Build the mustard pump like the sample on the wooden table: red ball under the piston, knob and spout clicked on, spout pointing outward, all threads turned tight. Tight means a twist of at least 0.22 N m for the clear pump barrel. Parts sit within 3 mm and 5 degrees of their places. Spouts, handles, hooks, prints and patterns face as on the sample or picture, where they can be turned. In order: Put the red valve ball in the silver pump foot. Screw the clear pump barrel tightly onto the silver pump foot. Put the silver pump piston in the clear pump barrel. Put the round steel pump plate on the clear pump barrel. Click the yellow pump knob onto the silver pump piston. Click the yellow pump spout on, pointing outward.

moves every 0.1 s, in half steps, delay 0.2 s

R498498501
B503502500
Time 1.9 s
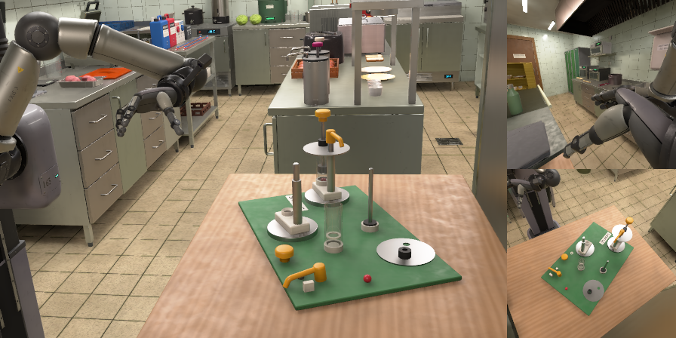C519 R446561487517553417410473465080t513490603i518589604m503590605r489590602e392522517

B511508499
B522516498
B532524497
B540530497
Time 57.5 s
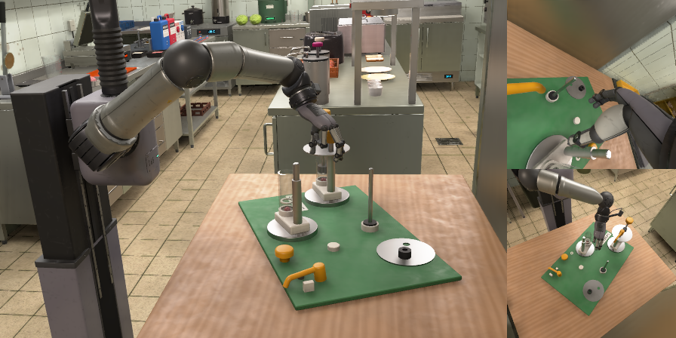C519 R532597547499600500565500424063t513502605i520577605m505578605r492534556e462539514

R561508489m500495500
R561506489i500494500m500495500
R561506489m500495500
R556506490t500507501i500498500m500499500r500500499
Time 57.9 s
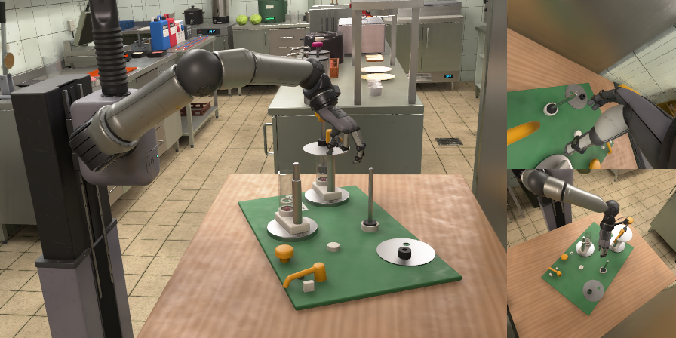C519 R544599545499600500565500424067t512492604i520571605m505572605r492534556e467545518

R550506492t500504501i500498500m500499500
R537504495t500511500i500498500m500497500
R523500496t500511500
R512498498
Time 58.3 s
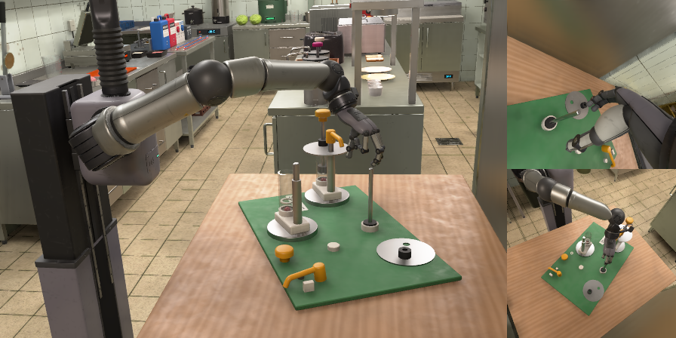C519 R553600543499600500565500424059t512497605i520568605m505570605r492534555e471551524

R503498500t500510500
Rt500502500i500497500m500497500
Ri500499500m501500500
Rt500501500m500499500
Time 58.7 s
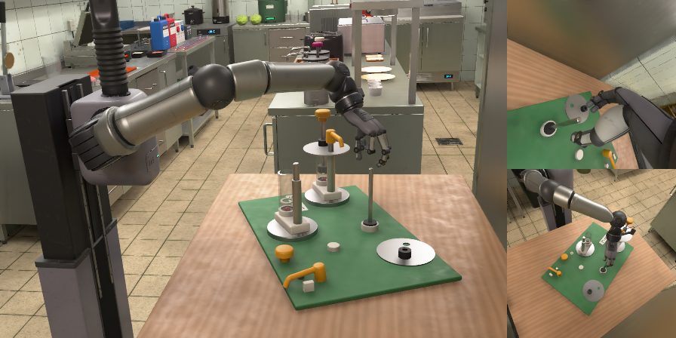C519 R555600542500600500565500424044t512509605i520566605m505566605r492534555e472552525

R498498501t501508499i500497500m500497499r500500499
R498502501500502500500t500504500i500498500m500498500r500500501
R498510501t500505500r500500501
R497520503t500504500i500498500m500498500r500500501
R497528503502500499500t500501500i500499500m500499500
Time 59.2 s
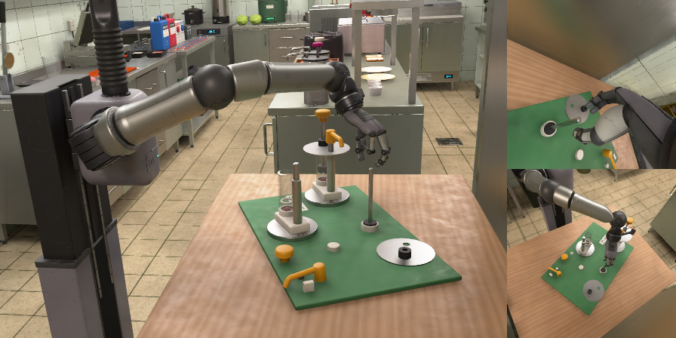C519 R555601542500600500565500424038t513513605i520564605m505564605r492534555e472552525

R496538501t500505500i500496500m500495500
R497546500i500496500
R498552501t500505500i500496500m500495500
R498556501t500505500i500496500m500495500
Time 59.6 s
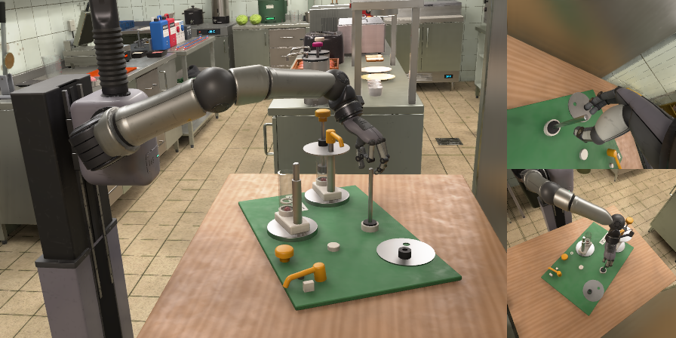C519 R554607542500600500565500424030t513517605i520560605m505560605r492534556e472554524

R498556501t500505500i500496500m500495500
R498556501t500505500i500496500m500495500
R498550501t500505500i500496500m500495500
R498544501t500505500i500496500
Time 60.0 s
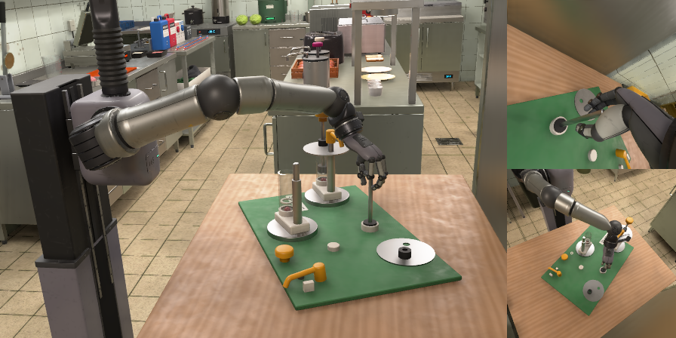C519 R555617542500600500565500424020t513523605i520556605m505554605r492534556e474558523

R498532501t500501500i500499500m501500500
R497518503t500505498i500498499m500498499r500500499
R497506503t500501500i501500500m500499500r500500499
Rt500506499i500498500m500497500
